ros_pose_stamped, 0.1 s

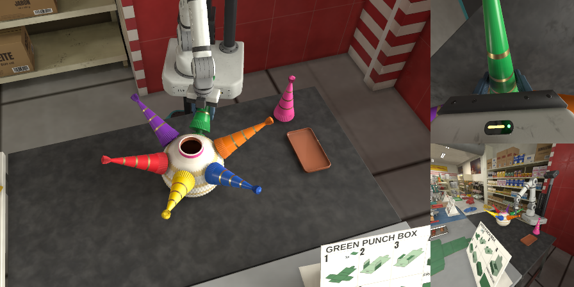R 416 75 172, 4 -1 -100, 16 99 0, 53. Base. Camera 1399 169 1290, -61 -3 -79, -7 100 1
pose: {position: {x: 0.4157, y: 0.0754, z: 0.1718}, orientation: {x: 0.082, y: 0.996, z: -0.002, w: 0.018}}
gripper: {position: 0.0528}
base: {forward: 0.0000, left: 0.0000, turn_left: 0.000}

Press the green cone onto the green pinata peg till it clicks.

pose: {position: {x: 0.4266, y: 0.0733, z: 0.1662}, orientation: {x: 0.082, y: 0.996, z: -0.002, w: 0.019}}
gripper: {position: 0.0428}
